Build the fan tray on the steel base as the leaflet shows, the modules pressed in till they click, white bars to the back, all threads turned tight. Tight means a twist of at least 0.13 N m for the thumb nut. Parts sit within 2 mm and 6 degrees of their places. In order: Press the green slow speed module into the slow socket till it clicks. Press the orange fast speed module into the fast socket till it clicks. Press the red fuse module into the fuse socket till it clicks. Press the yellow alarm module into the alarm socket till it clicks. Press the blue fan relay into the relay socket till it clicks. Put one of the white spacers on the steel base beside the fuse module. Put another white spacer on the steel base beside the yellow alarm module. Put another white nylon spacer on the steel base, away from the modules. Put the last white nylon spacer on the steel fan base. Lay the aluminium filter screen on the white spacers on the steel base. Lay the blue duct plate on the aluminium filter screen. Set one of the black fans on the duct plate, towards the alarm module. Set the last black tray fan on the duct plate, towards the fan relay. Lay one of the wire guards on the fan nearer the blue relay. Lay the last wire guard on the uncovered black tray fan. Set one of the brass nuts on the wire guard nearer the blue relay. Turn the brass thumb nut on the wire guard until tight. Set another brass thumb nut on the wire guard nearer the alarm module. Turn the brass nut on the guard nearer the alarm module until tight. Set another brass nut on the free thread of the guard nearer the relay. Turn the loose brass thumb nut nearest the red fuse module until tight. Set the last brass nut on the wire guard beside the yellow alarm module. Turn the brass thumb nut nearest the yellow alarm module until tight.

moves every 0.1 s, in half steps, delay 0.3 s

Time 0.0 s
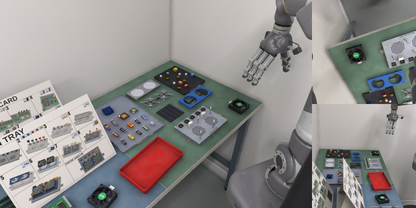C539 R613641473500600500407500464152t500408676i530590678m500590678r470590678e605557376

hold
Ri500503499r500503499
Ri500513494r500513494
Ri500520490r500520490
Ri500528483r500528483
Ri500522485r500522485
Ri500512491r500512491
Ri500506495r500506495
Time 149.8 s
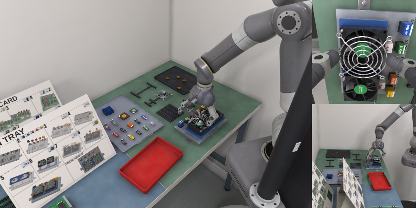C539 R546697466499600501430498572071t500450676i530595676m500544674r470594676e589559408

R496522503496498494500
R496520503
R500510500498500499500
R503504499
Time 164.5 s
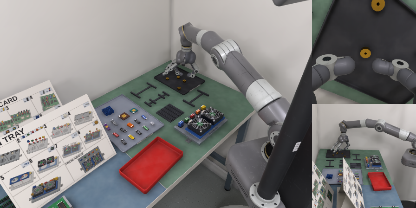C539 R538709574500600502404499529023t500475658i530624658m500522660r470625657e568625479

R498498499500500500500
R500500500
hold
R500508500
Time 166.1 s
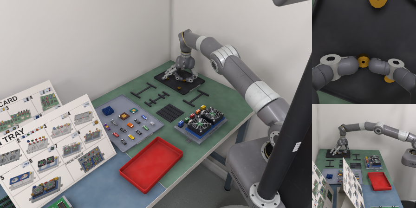C539 R538717575499600502405498531013t500480658i530625657m500517660r470625657e568631481

Rt500504499i500493506r500492506
R501496498i500492506m500495498r500492506
R501488498t500505498i500492506m500493497r500492506
R501476498t500505498i500492505r500492505
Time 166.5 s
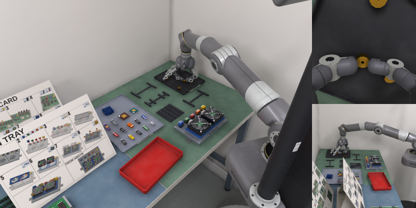C539 R538718575499600502405498531013t500479657i530619661m500515659r470620661e568631481

R500466496500498500500i500492505m500492496r500492505
R501460483500494500500i500492505r500492505
R502458463500488500500i500492505r500492505e485430466
R504456444500480500500i500493504r500492504
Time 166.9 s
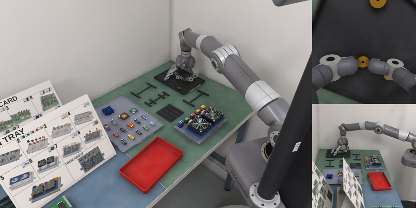C539 R538716575499600502405498531012t500480658i530611668m500515660r470612667e568629480

R507460428501476498500
R507466415499472497500r500495502
R507470406498468499500
R506474401498466499500
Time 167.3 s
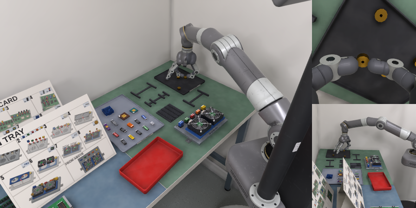C539 R538706567498600502402498521012t500480658i530601674m500515660r470601674e566614473

R510478399498466499500
R508480398498464499500
R507482400498464499500
R507486400498466499500
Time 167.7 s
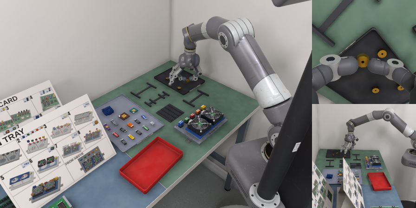C539 R539700549498600502400498501012t500480658i530599675m500515660r470596675e568592458

R508488398498466499500e523450436
R506488397498464499500i500498500m500492497r500498501
R506490397499464497500
R507492400497466496500t500506497i500498501
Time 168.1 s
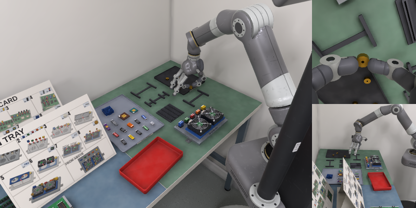C539 R541695524497600502405498470012t500480658i530599675m500515660r470596676e575576443

R507492400496466498500i500498501
R507494400498464499500
R508496398498464499500
R506498397498466499500
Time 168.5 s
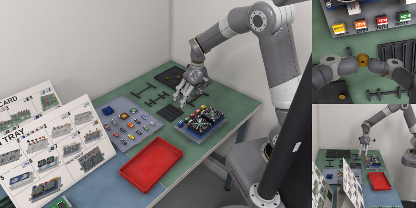C539 R543693501498600502416499445012t500480658i530597675m500515661r470595676e582567429

R507502400498466499500
R506504401498466499500
R507508406498468499500
R505512423498474499500
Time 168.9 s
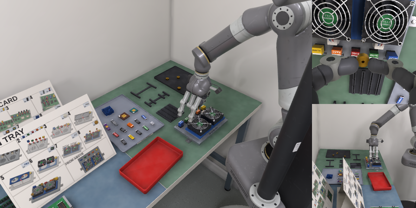C539 R544692477498600501435499424012t500480658i530595676m500515661r470594676e591560416

R503516446497480501500
R503514470497488501500
R501508487
hold
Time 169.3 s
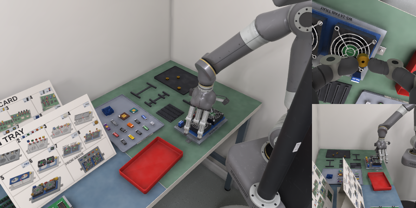C539 R546694457498600500455500411012t500480658i530595676m500515661r470594676e598558406

hold
hold
R500510500
R498518499
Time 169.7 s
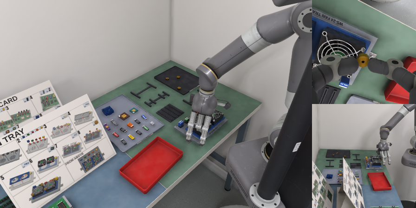C539 R546696453498600499460499408012t500480658i530595676m500515661r470594676e599558405

R498518499
R500514500
R502510501
R500508500
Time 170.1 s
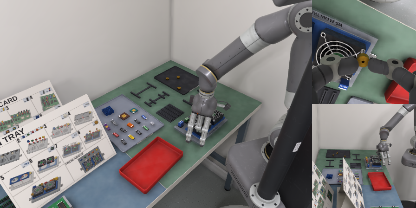C539 R546699453498600499460498409012t500480658i530595676m500515661r470594676e597558407

R500506500
R500506500
R500506500
R500506500
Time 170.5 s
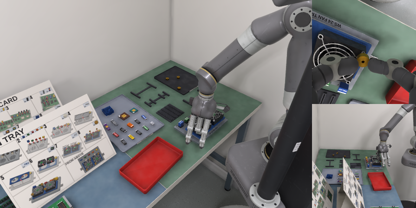C539 R546701453498600499460498409012t500480658i530595676m500515661r470594676e596558408

hold
hold
Rt500503499m500496498
R500500500t500500499m500499500
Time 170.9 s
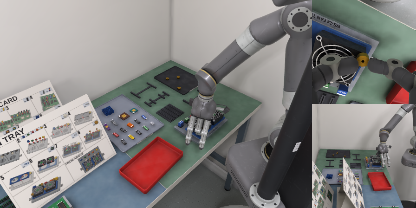C539 R546702453498600499460498409012t500480658i530595676m500515661r470594676e595559409

Rt500498500m500502500
Rt500497500m500503500
Rt500496500m500505500
R497500501i500515492m500506500r500515492
R489506506502500496500i500520489m500504500r500517491
R481512509i500520488r500517490
R481508498501500498500t500500499i500515489r500516489
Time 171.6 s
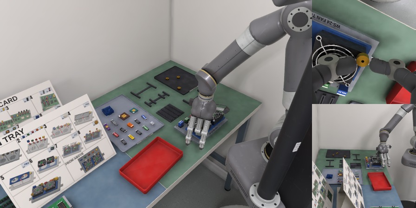C539 R546702453498600499460498409017t500477658i530595676m500518661r470594676e595559409

R494502484i500511491r500513490
R514498480r500510492
R528500478t500501500
R526502464t500504499i500502498
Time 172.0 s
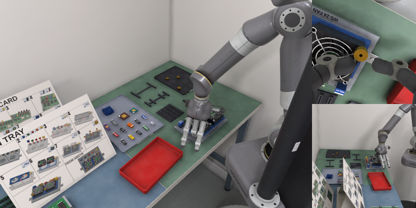C539 R542704453500600500460500409022t500476658i530619662m500522661r470617663e591560412

R517502455r500501499
R521504479t500509498
R526506515t500513497
R515502543t500509497m500500499
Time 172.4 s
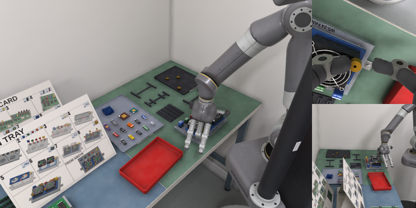C539 R547703449499600501459500409030t500468660i530624658m500522661r470624658e595558408

R498498546t500501499
R477500531t500498500
R467500522t500497501
R477500535
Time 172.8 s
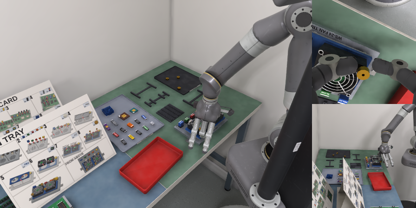C539 R551704453499600500460500409019t500480657i530624657m500521660r470624657e596558408

R487500542m500494499
R482500514t500499500m500491498
R474500475m500490497
R484498455
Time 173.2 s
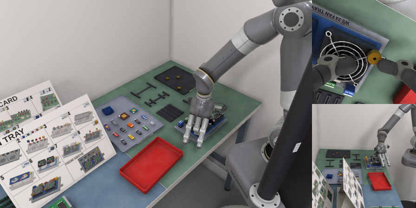C539 R545704459500600500460500409029t500477658i530624657m500529662r470624657e592560413

R505500456m500500499
R524500467500500500500m500502500
R531500477m500502501
R525502461t500503499
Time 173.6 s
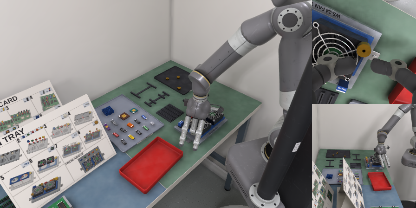C539 R542704454500600500460500409019t500476658i530624657m500519659r470624657e590560413

R515502454t500505499
R520504481t500509497
R525506518t500512496
R515502543t500508497
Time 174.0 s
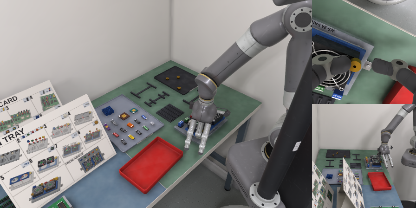C539 R547703449500600501459501409030t500468660i530624657m500521660r470624657e595558408

R498500546t500501500
R478500532t500498501
R467500522
R477498535
